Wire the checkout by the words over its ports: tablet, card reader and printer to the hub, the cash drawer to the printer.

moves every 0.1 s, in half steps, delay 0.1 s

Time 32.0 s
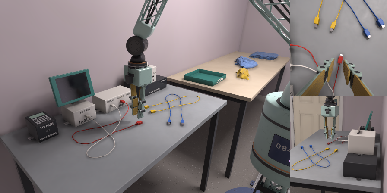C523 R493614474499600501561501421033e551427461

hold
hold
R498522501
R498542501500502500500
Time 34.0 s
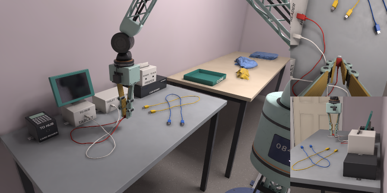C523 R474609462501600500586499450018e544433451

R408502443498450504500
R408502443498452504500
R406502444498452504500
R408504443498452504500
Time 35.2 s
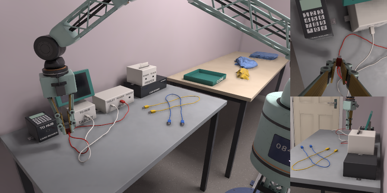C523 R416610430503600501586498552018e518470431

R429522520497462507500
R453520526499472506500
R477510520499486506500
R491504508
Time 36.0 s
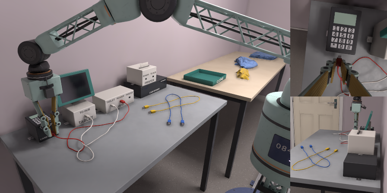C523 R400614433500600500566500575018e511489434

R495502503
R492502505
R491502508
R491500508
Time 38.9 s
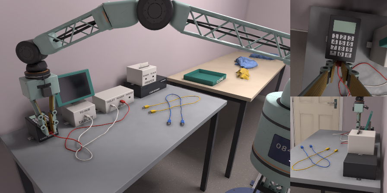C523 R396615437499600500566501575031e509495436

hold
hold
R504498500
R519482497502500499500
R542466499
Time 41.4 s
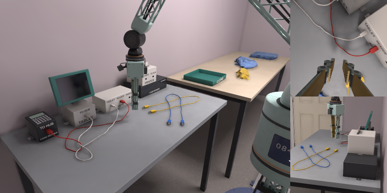C523 R493609493499600499484500599031e555426472

R587512558501474497500
R584516555501474497500
R572522549502474496500
R556522538502476496500
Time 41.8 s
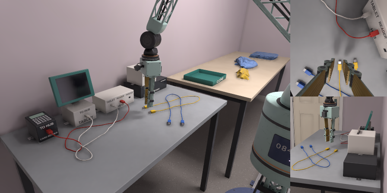C523 R509612503498600499467500594031e561424480

R530514521502484496500
hold
hold
R497502499
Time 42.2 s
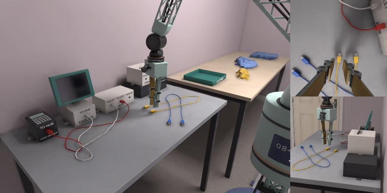C523 R515614507500600500458500591031e562424484

hold
hold
R500520500
R500542500500498500500
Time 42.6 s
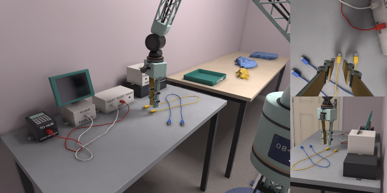C523 R515616507500600500458500591031e561426484

R500548500
R502538499500498500469
R500520500
hold
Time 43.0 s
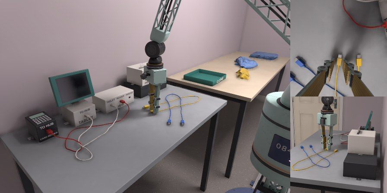C523 R515624507501600500457500590026e556431487

hold
hold
hold
R501496502
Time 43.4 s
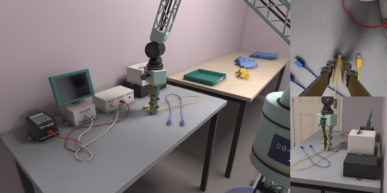C523 R515624507500600500457500590016e556431487

R502474503500504500500
R504448509500510500500
R510430527500522500500
R518428546500534500500
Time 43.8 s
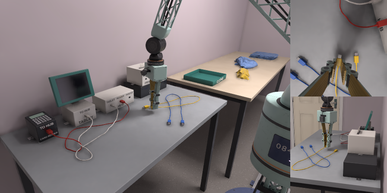C523 R516615510500600501465499594016e563424486

R524436566499540498500
R527448575499540498500
R530460583499540498500
R533464584502540499500
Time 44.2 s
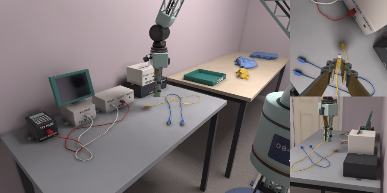C523 R520604523500600499491501600016e572419490

R534468585503540498500
R532470586503538498500
R530470588503538498500
R528472587502540499500
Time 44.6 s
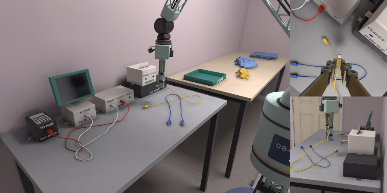C523 R527596541499600499520501598016e581416498

R520476590502540499500
R509482592502538499500
R491492589503538498500
R477502582503538498500
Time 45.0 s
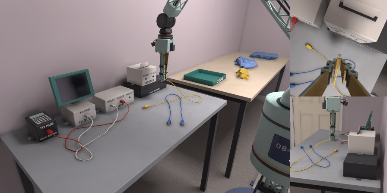C523 R531591561499600498548502588016e587417507

R468512564504532500500
R468514542504522500500
R480508520504510502500
R492504505504502502500
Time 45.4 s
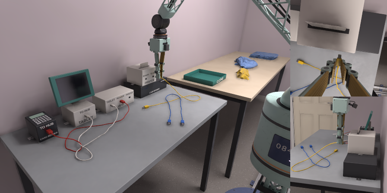C523 R525593573501600499565500576016e584425515

hold
hold
hold
R494498502499500498500
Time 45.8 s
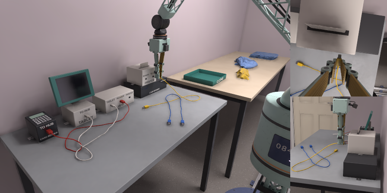C523 R524594573500600500566500575016e584425515

R491500504496502498500
R489500505495500496500
R491500508498500497500
R493500507
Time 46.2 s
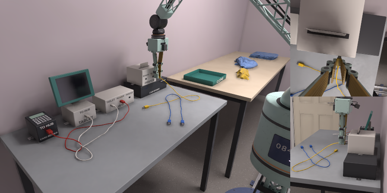C523 R522593574502600498566500575016e582427516

R491502508
R490502507501500502500
R490500507
R491498508
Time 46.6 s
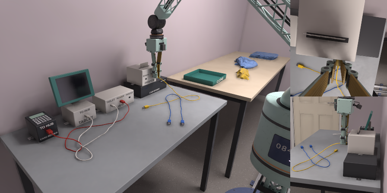C523 R521593576503600498566500575016e581429517

R488500510
R486500511
R486500511
R483500514
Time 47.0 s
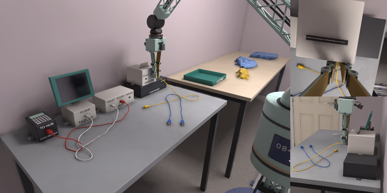C523 R520593577503600497566500575016e580430518

R481500515
hold
R486500511
R493500504
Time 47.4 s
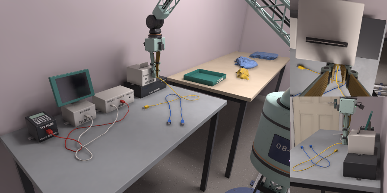C523 R519593577504600497566500575016e579431518

R498500501
R502500499
hold
R502498496
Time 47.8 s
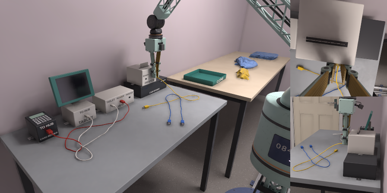C523 R519594577502600499566500575016e580429517

hold
hold
R500500500500500500500
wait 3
R500500500500500500515
hold
hold
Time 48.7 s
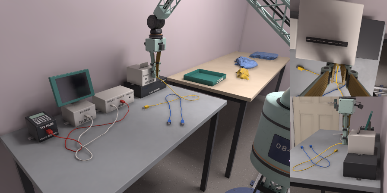C523 R519594577502600499566500575019e580429517

hold
hold
hold
R504494495
R520478483
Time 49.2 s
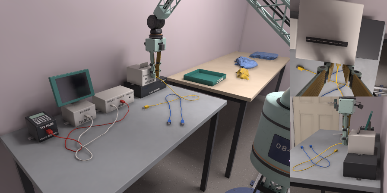C523 R519594577502600499566500575031e580429517

R539464468500496500500
R558466450500486500500
R566480436500474500500
R560498420499460498500
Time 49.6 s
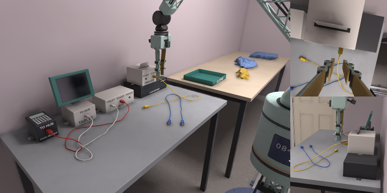C523 R530587567501600500558500581031e589418509

R537516414499450498500
R496534412498446497500
R465542416498446497500
R443548423498446497500
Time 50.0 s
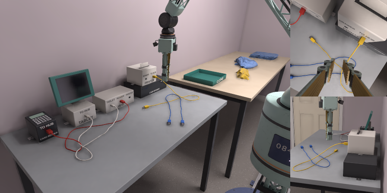C523 R531593548501600501523499597031e586415501

R435548430497448499500
R430550433497448502500
R430552436497446502500
R431552438497446502500
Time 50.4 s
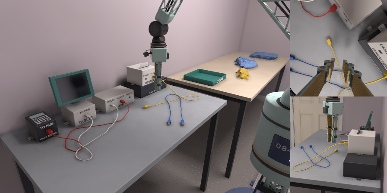C523 R519602536502600501488499599031e575420497

R436552441498448504500
R447548451498448504500
R460538464498454504500
R479522483498474504500
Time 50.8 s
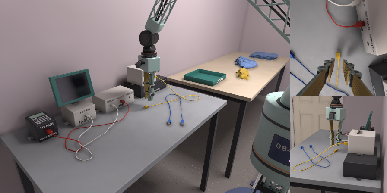C523 R506614523502600501447500585031e560430492

hold
hold
hold
R500522500
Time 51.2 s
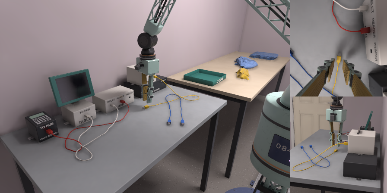C523 R505615523500600500444500583031e560430492

R500542500500498500500
R500548500
R501536502501500502469
R501520502
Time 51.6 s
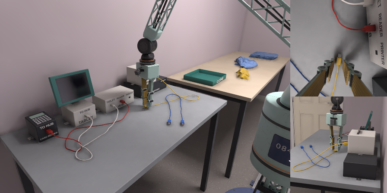C523 R505623523500600500444500583031e556436494

R500508500
hold
hold
hold
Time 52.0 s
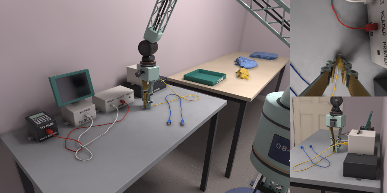C523 R505624523500600500444500583016e555436495

R500496500
R500486500500504500500
R498474501500512500500
R496466500500530500500
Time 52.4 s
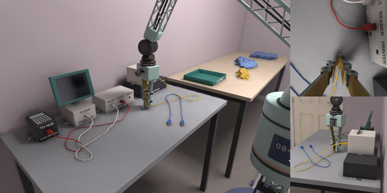C523 R505622523500600500446499584016e556436494

R494468502499544498500
R489470502499550498500
R481474503500552500500
R476480504500552500500
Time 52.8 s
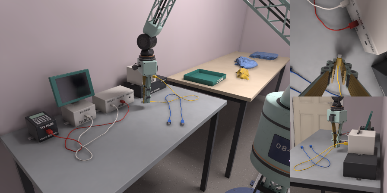C523 R503615523500600500476500597016e559432492

R473488506500550500500
R469494508500550500500
R467500507500550500500
R467502507500552500500
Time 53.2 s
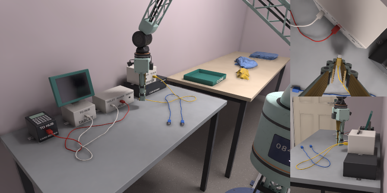C523 R496613524501600500520500598016e557433492

R468502509501552502500
R472504511501550502500
R471506514499548503500
R473508517499540503500
